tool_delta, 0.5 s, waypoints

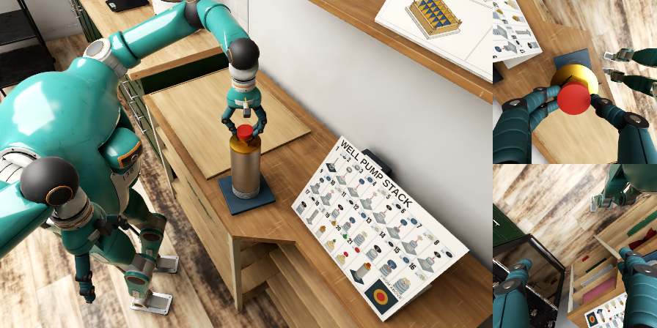R -277 595 283, 0 100 -1, 10 1 99, 126, tips 0 -75 146, 12 74 147, -12 74 147. L -8 634 686, 0 100 -2, -100 0 -5, 40, tips 0 29 145, 12 -28 146, -12 -28 146. Base. Camera 1730, 0 75 66, 100 1 0

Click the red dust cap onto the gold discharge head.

R499500500 L500499512499500500485t500477492i500517496m500517496 B500500500
